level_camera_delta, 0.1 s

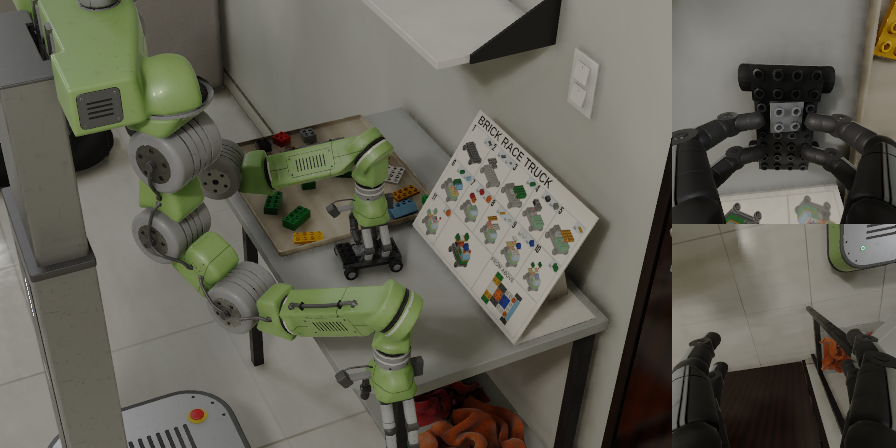R 88 1338 1203, 0 100 0, -28 0 96, 126, tips 18 -74 147, 18 74 147, -18 74 147, -18 -74 147. L 71 1401 1742, 2 100 2, -27 -1 96, 37, tips 18 27 130, 18 -26 130, -18 -26 130, -18 26 130. Base. Camera 1439, 0 61 79, 100 0 0

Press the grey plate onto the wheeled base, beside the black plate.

R500500500 L500495500500500500493t500493500i500505500m500506500r500494500 B500500500
